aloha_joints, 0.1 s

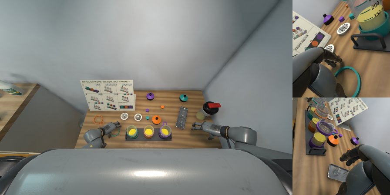R joints -41 96 -30 119 19 10 21, 262 -362 984, 1 0 -100, 64 77 1, 96, tips 17 -10 123, 29 103 124, 6 103 124, -13 40 66. L joints -19 50 -45 95 14 -9 13, 310 263 820, 1 0 -100, -81 58 -1, 96, tips 17 13 122, 29 -107 123, 6 -107 124, -13 -40 67. Torso joints 910. Base. Head 0 58. Camera 119 0 1650, 53 0 -85, 0 -100 0
[-0.328, 0.870, -0.780, 1.653, 0.239, -0.165, 0.231, 1.00, 0.017, 0.013, 0.122, 0.029, -0.107, 0.123, 0.006, -0.107, 0.124, -0.013, -0.040, 0.067, -0.713, 1.674, -0.526, 2.080, 0.326, 0.173, 0.374, 1.00, 0.017, -0.010, 0.123, 0.029, 0.103, 0.124, 0.006, 0.103, 0.124, -0.013, 0.040, 0.066, 0.910, 0.000, 0.000, 0.000, 0.001, 1.014]

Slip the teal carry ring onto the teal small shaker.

[-0.324, 0.863, -0.782, 1.640, 0.239, -0.160, 0.228, 1.00, 0.017, 0.013, 0.122, 0.030, -0.107, 0.123, 0.006, -0.107, 0.125, -0.013, -0.040, 0.067, -0.713, 1.674, -0.526, 2.080, 0.326, 0.173, 0.374, 1.00, 0.016, -0.010, 0.123, 0.029, 0.104, 0.124, 0.006, 0.104, 0.124, -0.013, 0.040, 0.067, 0.910, 0.000, 0.000, 0.000, 0.000, 1.013]
